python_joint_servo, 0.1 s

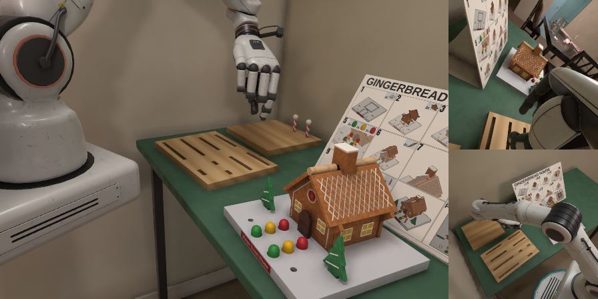R joints -2 36 85 -63 107 101, 589 -106 942, -8 -1 -100, -59 -81 6, 24, tips 22 33 176, 22 94 178, 9 62 105, -14 57 94, -31 55 84. Torso joints 523. Base. Camera -176 -561 1181, 75 55 -37, 60 -80 3
arm.servo_j([-0.027, 0.628, 1.490, -1.098, 1.872, 1.766])
arm.gripper.move(0.024)
arm.move_thumb(0.022, 0.033, 0.176)
arm.move_index(0.022, 0.094, 0.178)
arm.move_middle(0.009, 0.062, 0.105)
arm.move_ring(-0.014, 0.057, 0.094)
arm.move_little(-0.031, 0.055, 0.084)
torso.move(0.523)
base.move(0.000, 0.000, 0.000)

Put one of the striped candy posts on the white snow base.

arm.servo_j([-0.071, 0.637, 1.476, -1.125, 1.770, 1.686])
arm.gripper.move(0.019)
arm.move_thumb(0.021, 0.037, 0.176)
arm.move_index(0.022, 0.093, 0.178)
arm.move_middle(0.009, 0.062, 0.106)
arm.move_ring(-0.015, 0.057, 0.094)
arm.move_little(-0.030, 0.055, 0.084)
